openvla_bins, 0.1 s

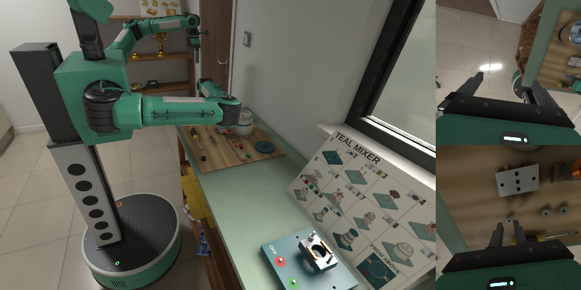R -68 -132 1219, -3 82 57, 35 54 -77, 23. L -147 -547 1375, -3 82 57, 35 54 -77, 110. Base. Camera 647, 3 -82 -57

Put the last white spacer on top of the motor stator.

128 128 128 128 128 128 54 128 128 128 128 128 128 255 128 128 128
